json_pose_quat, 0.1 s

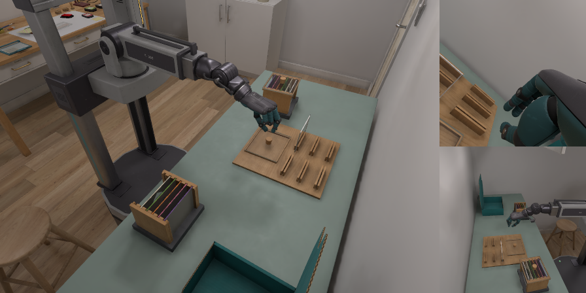R 737 -61 166, 38 -12 -92, 92 0 38, 16, tips 14 32 122, 24 62 123, 6 63 122, -8 32 78, -18 32 70. Base. Camera 946 -758 747, -37 63 -69, 87 50 0
{"arm": {"position": [0.737, -0.061, 0.166], "rotation": [0.178, 0.699, 0.686, 0.096], "gripper": 0.016, "thumb": [0.014, 0.032, 0.122], "index": [0.024, 0.062, 0.123], "middle": [0.006, 0.063, 0.122], "ring": [-0.008, 0.032, 0.078], "little": [-0.018, 0.032, 0.070]}, "base": [0.000, 0.000, 0.000]}

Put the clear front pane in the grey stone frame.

{"arm": {"position": [0.765, -0.006, 0.166], "rotation": [0.134, 0.703, 0.696, 0.054], "thumb": [0.015, 0.033, 0.121], "index": [0.023, 0.063, 0.123], "ring": [-0.009, 0.031, 0.078], "little": [-0.018, 0.032, 0.071]}}
